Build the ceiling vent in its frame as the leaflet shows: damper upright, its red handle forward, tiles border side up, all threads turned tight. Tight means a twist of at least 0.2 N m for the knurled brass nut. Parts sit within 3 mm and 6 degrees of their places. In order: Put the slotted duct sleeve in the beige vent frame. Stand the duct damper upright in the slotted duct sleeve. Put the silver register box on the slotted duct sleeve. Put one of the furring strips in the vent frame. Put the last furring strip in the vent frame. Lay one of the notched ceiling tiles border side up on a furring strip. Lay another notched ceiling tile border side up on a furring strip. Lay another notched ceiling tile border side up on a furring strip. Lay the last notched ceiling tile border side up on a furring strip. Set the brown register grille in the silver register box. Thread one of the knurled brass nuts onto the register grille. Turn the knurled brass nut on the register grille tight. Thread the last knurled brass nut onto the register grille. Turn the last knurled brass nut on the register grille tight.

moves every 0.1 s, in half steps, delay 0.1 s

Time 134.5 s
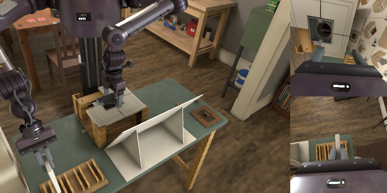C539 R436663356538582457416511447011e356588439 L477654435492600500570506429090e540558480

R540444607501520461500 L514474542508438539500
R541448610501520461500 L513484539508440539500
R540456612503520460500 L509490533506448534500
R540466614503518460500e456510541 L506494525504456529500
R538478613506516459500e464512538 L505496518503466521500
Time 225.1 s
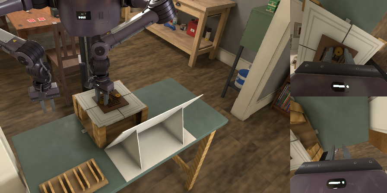C539 R408675428500600501409501458023e341582447 L463676450500600500410500544036e523567468

L501498503500386500500
L501500503500386500500e510528502
L503500504500386500500
L503498504500388500500
L501498503500388500500
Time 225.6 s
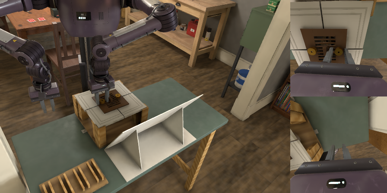C539 R408675428500600501409501458023e341583447 L463676450500600500420500440036e527575470

L502500501501386498500e500506500
L502500501501386498500e496500498
L499498502500386500500e498500499
L501498503500386500500e500502500
L503498504500386500500e498498499
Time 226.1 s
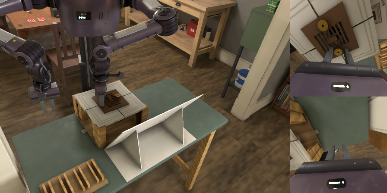C539 R408675428500600500409501458023e341582447 L463676449500600500517500401036e528579470

L501500503500386500500e498500499
L501500503500386500500
L501498503500386500500e506524505
L503498504500412500500
L501498503500460500500
